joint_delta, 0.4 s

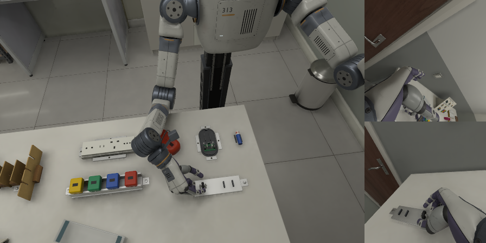R joints 26 13 10 92 52 -80 15, 622 -207 47, 1 74 -67, 100 -2 0, 20, tips 15 22 124, 15 70 126, 6 44 74, -10 40 66, -22 39 60. L joints 65 22 -2 99 66 -87 101, 607 150 481, 15 -99 2, -91 -13 39, 96, tips 15 12 123, 21 -106 124, 4 -106 125, -13 -107 122, -28 -104 102. Torso joints 848. Camera 848 -258 768, -55 2 -84, 11 99 -5

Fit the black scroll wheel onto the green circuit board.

R492509481481511531492497t500502500i500499500m500500500r500500501l501500500 L500500500499500500500500
